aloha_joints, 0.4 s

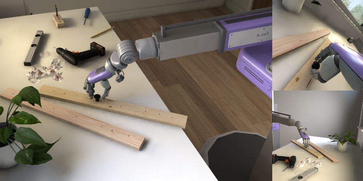R joints -79 83 203 -14 -49 24, 221 770 45, 0 -1 -100, 48 88 -1, 31, tips 15 25 122, 21 71 123, 4 71 123, -13 70 120, -28 72 108. Torso joints 578. Camera -674 1044 842, 69 -34 -63, -41 -91 5
[-1.377, 1.455, 0.203, -0.249, -0.859, 0.412, 0.33, 0.015, 0.025, 0.122, 0.021, 0.071, 0.123, 0.004, 0.071, 0.123, -0.013, 0.070, 0.120, -0.028, 0.072, 0.108, 0.578]

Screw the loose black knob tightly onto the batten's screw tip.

[-1.242, 1.460, 0.234, 0.489, -1.007, -0.901, 0.34, 0.015, 0.025, 0.122, 0.021, 0.071, 0.123, 0.004, 0.071, 0.123, -0.013, 0.072, 0.120, -0.028, 0.074, 0.108, 0.578]
